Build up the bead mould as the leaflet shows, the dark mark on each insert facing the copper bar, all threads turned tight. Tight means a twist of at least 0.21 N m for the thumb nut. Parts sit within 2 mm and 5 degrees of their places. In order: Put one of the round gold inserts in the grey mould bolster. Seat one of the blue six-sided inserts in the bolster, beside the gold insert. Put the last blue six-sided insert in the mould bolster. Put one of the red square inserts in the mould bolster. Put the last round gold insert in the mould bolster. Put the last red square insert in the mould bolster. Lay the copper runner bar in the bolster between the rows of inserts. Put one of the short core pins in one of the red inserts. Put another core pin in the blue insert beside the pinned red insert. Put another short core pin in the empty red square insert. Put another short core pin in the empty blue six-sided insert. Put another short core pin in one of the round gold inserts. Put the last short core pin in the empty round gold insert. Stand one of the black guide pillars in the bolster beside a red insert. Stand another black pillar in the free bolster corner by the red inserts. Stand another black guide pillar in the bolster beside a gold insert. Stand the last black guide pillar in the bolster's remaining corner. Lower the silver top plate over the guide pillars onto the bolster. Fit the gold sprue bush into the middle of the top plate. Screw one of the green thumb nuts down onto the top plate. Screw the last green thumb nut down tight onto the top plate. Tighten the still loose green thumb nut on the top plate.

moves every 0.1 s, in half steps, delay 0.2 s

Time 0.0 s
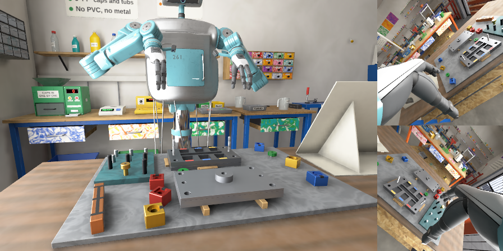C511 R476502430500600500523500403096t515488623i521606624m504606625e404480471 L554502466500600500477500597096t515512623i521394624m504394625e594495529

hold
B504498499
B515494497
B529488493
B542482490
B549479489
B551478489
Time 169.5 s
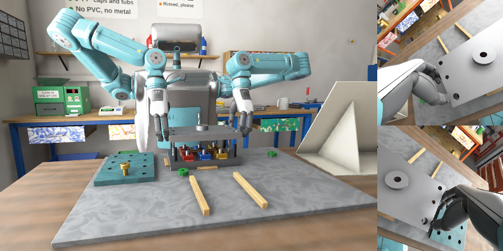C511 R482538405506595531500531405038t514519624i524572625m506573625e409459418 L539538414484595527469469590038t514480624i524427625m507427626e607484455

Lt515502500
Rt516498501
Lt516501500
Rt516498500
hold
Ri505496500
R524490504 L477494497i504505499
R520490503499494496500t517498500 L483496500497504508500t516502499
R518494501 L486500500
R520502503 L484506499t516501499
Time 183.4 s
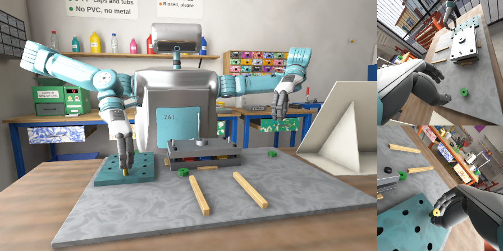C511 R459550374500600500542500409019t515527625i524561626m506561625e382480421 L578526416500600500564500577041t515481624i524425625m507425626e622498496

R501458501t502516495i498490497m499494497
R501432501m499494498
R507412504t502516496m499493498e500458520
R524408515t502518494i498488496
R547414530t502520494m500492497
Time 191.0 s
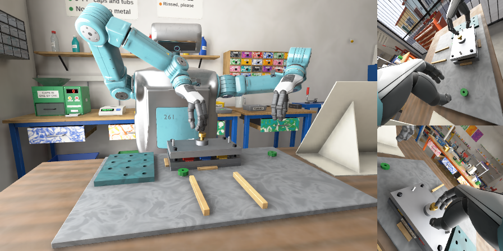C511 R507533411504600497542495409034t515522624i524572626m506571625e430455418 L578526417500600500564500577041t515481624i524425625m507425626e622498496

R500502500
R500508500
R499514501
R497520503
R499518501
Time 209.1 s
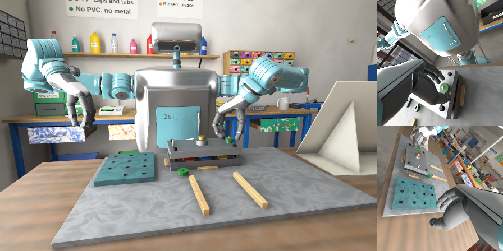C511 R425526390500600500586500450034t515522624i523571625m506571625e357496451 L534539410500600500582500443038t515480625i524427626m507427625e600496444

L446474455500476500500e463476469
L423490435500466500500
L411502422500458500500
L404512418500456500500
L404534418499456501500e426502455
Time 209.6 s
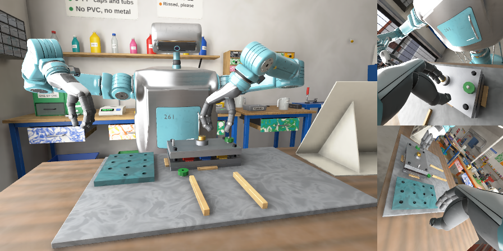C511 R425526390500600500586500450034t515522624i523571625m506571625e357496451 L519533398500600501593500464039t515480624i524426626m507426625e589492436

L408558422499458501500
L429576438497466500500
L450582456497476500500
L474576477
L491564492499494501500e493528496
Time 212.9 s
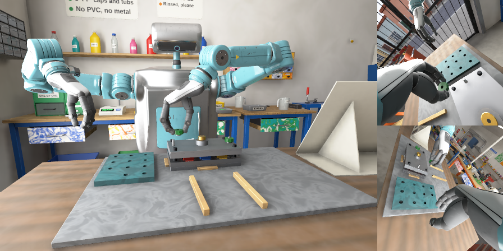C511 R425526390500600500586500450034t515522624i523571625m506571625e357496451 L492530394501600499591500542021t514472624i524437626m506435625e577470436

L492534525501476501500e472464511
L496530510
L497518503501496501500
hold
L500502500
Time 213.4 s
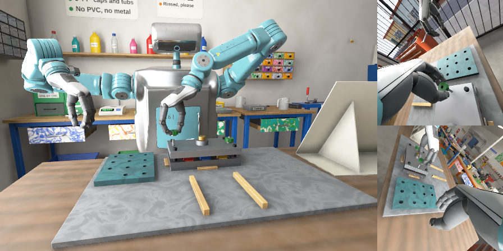C511 R425526390500600500586500450034t515522624i523571625m506571625e357496451 L489536403500600500577500564021t514472624i524437626m506435625e572460440

hold
hold
L500500500
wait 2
L500502500t504480494i498511496m499510496
L499508501t504477492i498512495m499511495
L499512501t504476492i497513496m499512495
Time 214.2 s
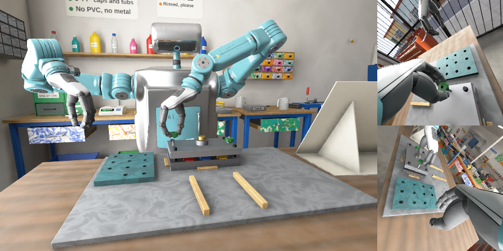C511 R425526390500600500586500450034t515522624i523571625m506571625e357496451 L489537403500600500577500564021t515472624i524437626m506435625e572461439

L499512501
L500512500m500511496
L500512500499500499500
L500512500
L500512500
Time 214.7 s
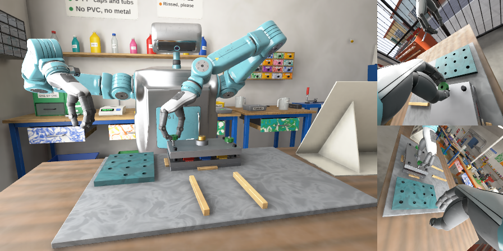C511 R425526390500600500586500450034t515522624i523571625m506571625e357496451 L488540403500600500577500564020t515472624i523437626m506436625e571462438

L500512500
L500510500
hold
hold
L500500500500498500500t501482495i499510497m500508497
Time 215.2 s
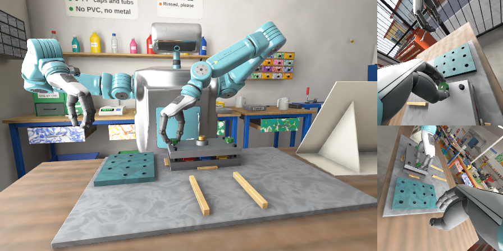C511 R425526390500600500586500450034t515522624i523571625m506571625e357496451 L488542403500600499577500564020t516472624i523437626m506436625e570463437

Lt500494499i500503499m500503499
Lt500501500i500499500m500499500
L500500500500502500500t500501500m500499500
L496500496t500501500i499498500m500498500
L491500489t500502500i499498500m500498500e487500496
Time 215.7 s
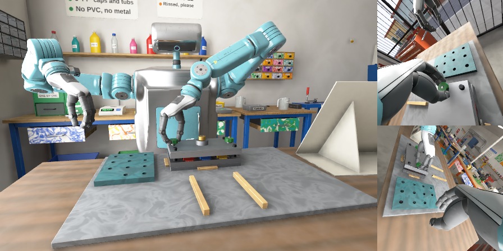C511 R425526390500600500586500450034t515522624i523571625m506571625e357496451 L488542403500600499577500564024t515474625i524436626m506434625e570463438

L493500473t500504500i500493500m500494500e487504493
L494500460t500504499i500492500
L489502458t499500499i501494500e494528480
L479502465t499495499e494534477
L470500479t500491499
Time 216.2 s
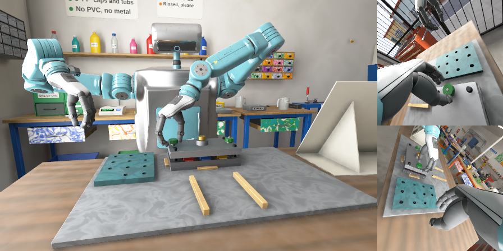C511 R425526390500600500586500450034t515522624i523571625m506571625e357496451 L487542396500600500577500564044t515488625i523428626m506428625e568465435

L463500494t502489499
L465498510t505490499
L470500524t507493500
L486500534t507497500
L503500534t504500501
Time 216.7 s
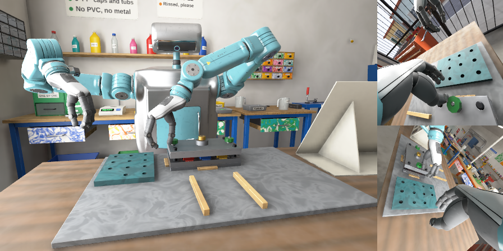C511 R425526390500600500586500450034t515522624i523571625m506571625e357496451 L479542396500600500577500564033t514475623i524427626m506428625e563468432

L517500528t502502501
L527502518t499503501
L533502504t497506501e523494511
L535502490t495508501
L528502474t493508501
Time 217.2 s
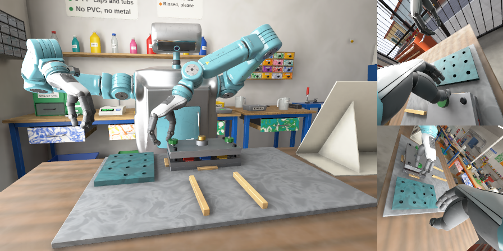C511 R425526390500600500586500450034t515522624i523571625m506571625e357496451 L483542402500600499577500564031t521473624i524427626m506428625e567465435

L520502463t489506500
L503502458t487500500
L486500463500500500500t488492499
L472500477t493489499
L465500493t498489499
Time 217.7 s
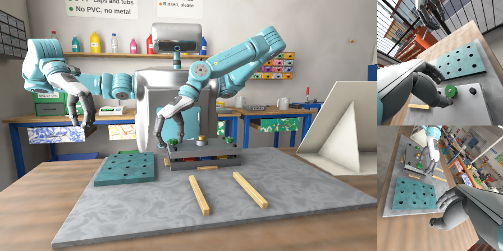C511 R425526390500600500586500450034t515522624i523571625m506571625e357496451 L486542395500600500576500564045t511487625i524427626m506428625e568468434

L466500509t502492499
L473500521t505495500
L487500530t506498500e490482507
L503500534t506501501
L517500528t505503501
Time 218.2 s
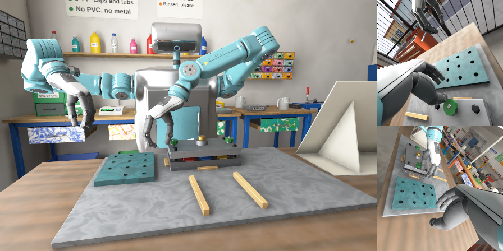C511 R425526390500600500586500450034t515522624i523571625m506571625e357496451 L479542398500600500577500564031t511474623i524427626m506428625e562467433

L528502520t504506501
L535502504t502508501
L538502490t498509501
L531504474t495509501
L520504463t490508501
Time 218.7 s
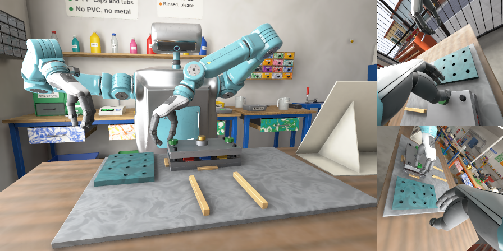C511 R425526390500600500586500450034t515522624i523571625m506571625e357496451 L484542402500600500577500564032t524475624i524427626m506428625e568465435

L504502456
L487502462t488494499e480508489
L472500477t492489499
L465498493t497487499
L466498509t502488499
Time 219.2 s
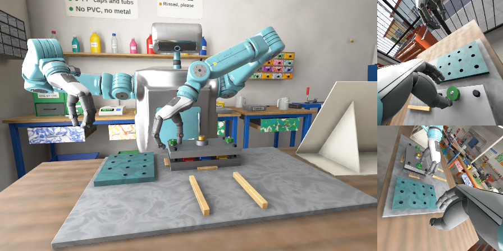C511 R425526390500600500586500450034t515522624i523571625m506571625e357496451 L484543394500600500577500564045t509488624i524427626m506428625e566468433

L472500520t506490499
L486500531t508494500
L500500534t508498501
L517500528t506501501
L527502518t504504501e524490513
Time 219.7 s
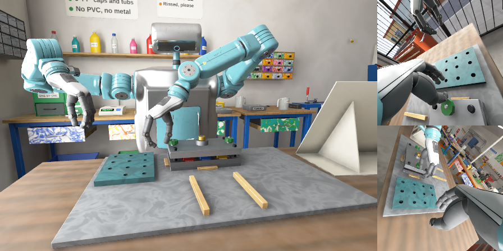C511 R425526390500600500586500450034t515522624i523571625m506571625e357496451 L479542399500600500577500564029t513471623i524427626m506428625e562466433

L534502503t502506501e527492513
L535502490t498508501
L530502476t495510502
L520502463t490509501
L504502456t489505501
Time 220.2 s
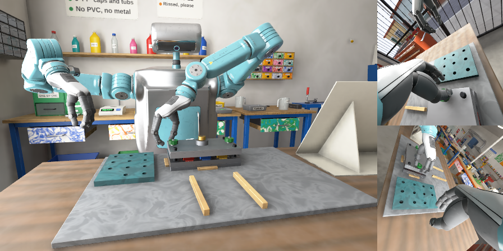C511 R425526390500600500586500450034t515522624i523571625m506571625e357496451 L485542401500600500577500564035t527478624i524427626m506428625e568465435

L489502458t488496500
L470500473t489488499
L463500492t494485499
L465500510t499486498
L473500521t504489499e476486501
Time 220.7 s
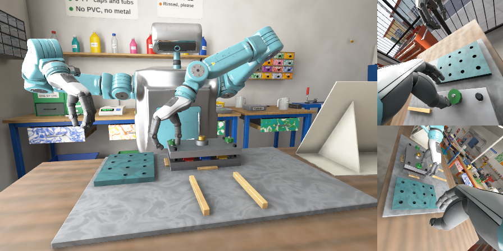C511 R425526389500600500586500450034t515522624i523571625m506571625e357496451 L482543394500600500577500564042t507484624i524427626m506428625e565468433

L485500530t507493499
L500500534t508498500
L514500528t507502501
L526502520t505505502
L534502506t503509502e537510506
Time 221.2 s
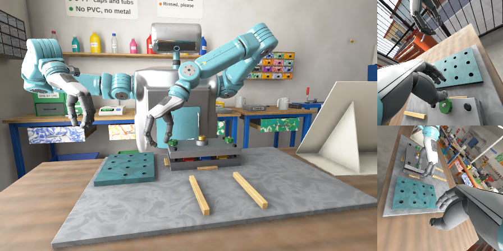C511 R425526390500600500586500450034t515522624i523571625m506571625e357496451 L480542401500600500577500564026t515468622i524427626m506428625e563464434

L537502491t499512502e542524500
L531504474t495513502
L520504463t491512502
L506504458t489507501
L490502459t488498500
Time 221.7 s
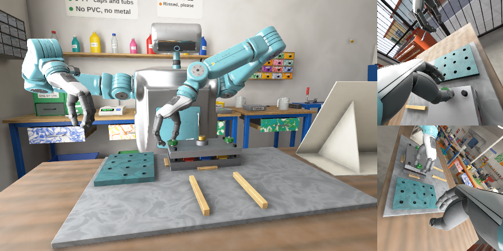C511 R425526390500600500586500450034t515522624i523571625m506571625e357496451 L486543399500600500576500564044t525486625i524427626m506428625e570468434

L473500473t489489499
L462498490t494486499
L463498509t499485499
L470500521t505487499
L486500531t508492500
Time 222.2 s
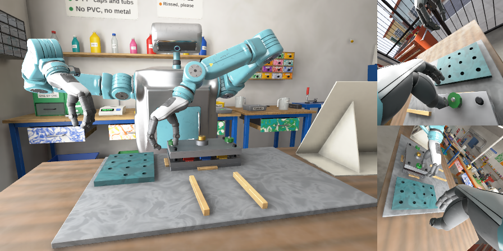C511 R425526389500600500586500450034t515522624i523571625m506571625e357496451 L481543394500600500577500564039t505481624i524427626m506428625e564470432

L499500535t509497501e500484508
L516502530t508502501e516484513
L528502520t505504501e525488514
L544500513t503508502
L552500507t499511502
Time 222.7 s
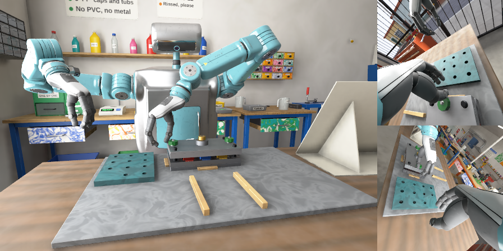C511 R425526390500600500586500450034t515522624i523571625m506571625e357496451 L481543402500600500577500564026t518468623i524427626m506428625e566466434

L538500501t496512502
Lt494509501
Lt497502500
Lt498499500
hold
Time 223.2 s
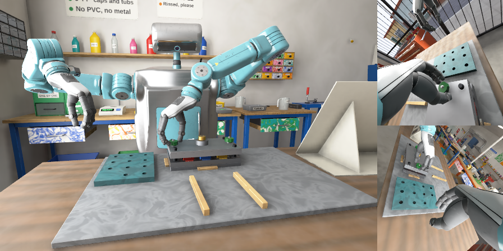C511 R425526390500600500586500450034t515522624i523571625m506571625e357496451 L488543403500600500577500564039t516481625i524427626m506428625e572466436

hold
L501500499500466500500e493508493
L501502499500428500500
L499500499500408500500
L496500499500402500500
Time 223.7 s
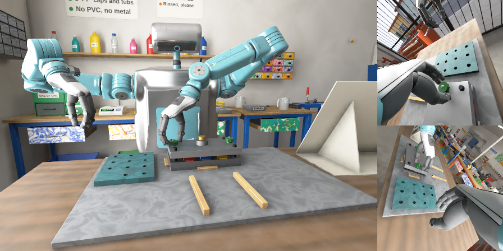C511 R425526390500600500586500450034t515522624i523571625m506571625e357496451 L489543403500600500559500581037t515479625i524427626m506428625e570467435

L497500500500398500500e408480490
L499500499500398500500
L499500499500398500500e422528476
L500500500500400500500e440578458
L501502501499428499500e459574465
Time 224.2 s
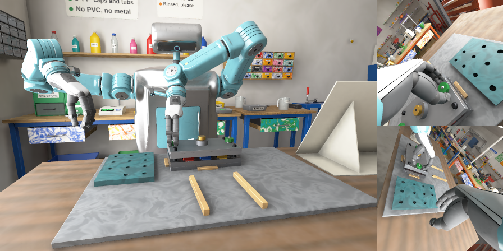C511 R425526390500600500586500450034t515522624i523571625m506571625e357496451 L488543402500600500473500596037t515479625i524427626m506428625e549466431

L501502501499466499500
hold
hold
hold
hold
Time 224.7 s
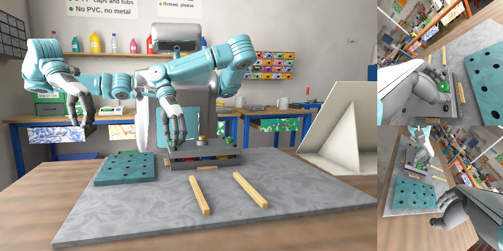C511 R425526390500600500586500450034t515522624i523571625m506571625e357496451 L488543403500600500443500582037t515479625i524427626m506428625e544475427

L500500500500506500500t500497500i500503500m500501500e503508497
L500500500501508499500t500493500i500507500m500505500e511514494
L501500499501506499500e510518493
Lt500493499i500507499m500505500e508518494
Lt500498499i500507499m500505500
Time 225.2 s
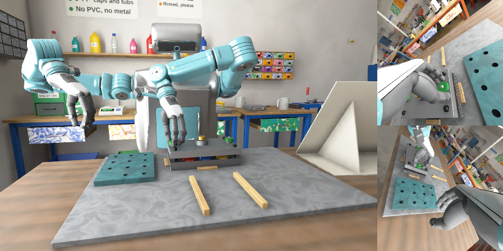C511 R425526390500600500586500450034t515522624i523571625m506571625e357496451 L488543402500600500446500584027t515474625i524433626m506432625e545477426

Li500506500m500505500e506518494
Lt500493498i499503499m500503499
Lt501479494i498508497m500507496e504514496
Lt503468488i498513495m500512494
L500500500500506500500t503466486i498516494m499514493
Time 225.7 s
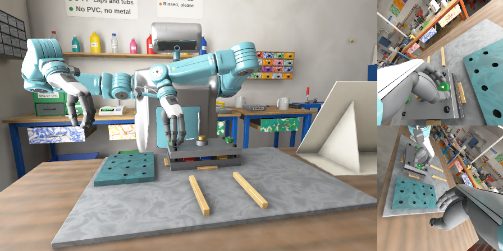C511 R425526390500600500586500450034t515522624i523571625m506571625e357496451 L488543402500600500446500584022t516473624i524436625m506435625e546481425

L500500500500530500500t503467487m499515494
L501500501501558501500i497516494
L503500500501572501500
L501500499500574500500
L500500500499574501500
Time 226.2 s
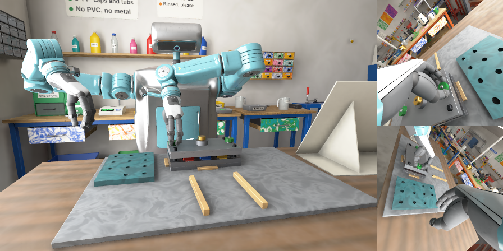C511 R425526390500600500586500450034t515522624i523571625m506571625e357496451 L488543403500600501478500598019t517471624i524437625m506436625e555482425

L501500499499574501500e571510514
L501500499500576500500
L501500499500576500500
L501500499501576501500e555516518
L501500499501574501500t500468486
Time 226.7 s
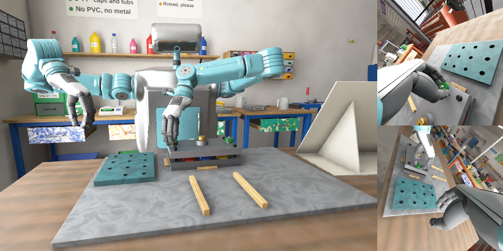C511 R425526390500600500586500450034t515522624i523571625m506571625e357496451 L488543403500600500544500590019t517471624i524437625m505436625e572485428

L500500497500574500500
L500500497499572501500
L500500497500562503500
L500500497501552501500
L500500497500546500500
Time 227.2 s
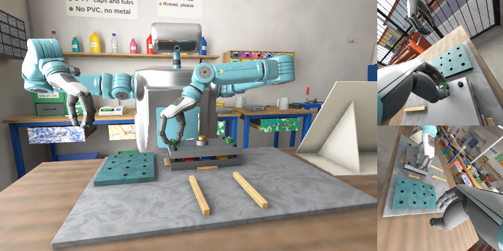C511 R425526390500600500586500450034t515522624i523571625m506571625e357496451 L488543403500600500588500547019t517471624i524437625m505436625e581490431

L500500497500544500500
L500500497500544500500
L497500497500546500500
L499500499500546500500e480520489
L500500497500544500500
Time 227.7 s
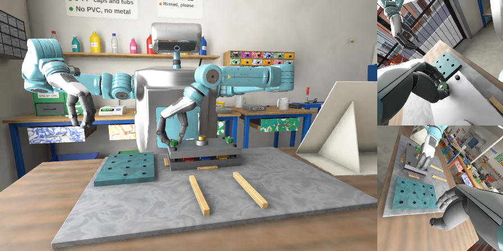C511 R425526390500600500586500450034t515522624i523571625m506571625e357496451 L489543403500600500600500508019t517471624i524437625m505436625e579497429

L497500497500544500500t499469487
L497500497500544500500
L499500499501546501500
L499500496501546499500
L499500496501544499500
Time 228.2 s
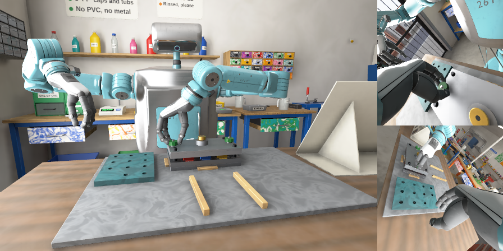C511 R425526390500600500586500450034t515522624i523571625m506571625e357496451 L489543403500600500595500468019t517471624i524437625m505436625e573502426

L497500497500544500500e459500487
L497500497500546500500
L497500497500546500500
L497500497500544500500e456490490
L497500497500544500500t497469487
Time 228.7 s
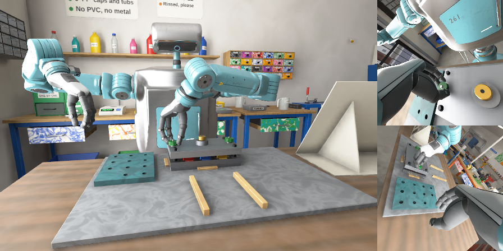C511 R425526390500600500586500450034t515522624i523571625m506571625e357496451 L489543403500600500575500434019t517471624i524437625m505436625e562503423

L497500497500546500500
L497500497500544500500
L497500497500532500500e462490496
L497500497500520500500
L497500497500514500500
